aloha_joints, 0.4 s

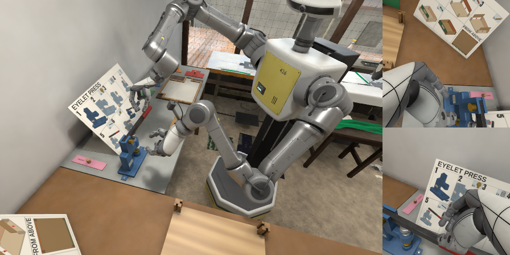R joints 110 47 -108 91 -106 55 -67, 709 -87 222, 14 28 -95, 87 -50 -2, 13, tips 16 37 134, 26 65 135, 7 65 135, -11 46 61. L joints 40 22 -27 117 19 -102 138, 698 106 207, 51 -68 -53, -41 -73 54, 18, tips 15 -27 134, 16 -74 135, 7 -47 81, -11 -44 71. Torso joints 697. Base. Camera 720 559 712, -27 -67 -69, -95 31 7
[0.704, 0.390, -0.472, 2.038, 0.339, -1.773, 2.417, 0.17, 0.015, -0.027, 0.134, 0.016, -0.074, 0.135, 0.007, -0.047, 0.081, -0.011, -0.044, 0.071, 1.924, 0.824, -1.890, 1.594, -1.851, 0.960, -1.172, 0.12, 0.016, 0.037, 0.134, 0.026, 0.065, 0.135, 0.007, 0.065, 0.135, -0.011, 0.046, 0.061, 0.697, 0.000, 0.000, 0.000]

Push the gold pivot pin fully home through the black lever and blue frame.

[0.706, 0.407, -0.451, 2.076, 0.368, -1.812, 2.417, 0.17, 0.014, -0.027, 0.134, 0.016, -0.075, 0.135, 0.007, -0.047, 0.081, -0.011, -0.044, 0.071, 1.999, 0.979, -1.879, 1.696, -1.779, 0.996, -1.267, 0.28, 0.015, 0.029, 0.134, 0.026, 0.073, 0.135, 0.007, 0.073, 0.135, -0.011, 0.044, 0.070, 0.697, 0.000, 0.000, 0.000]
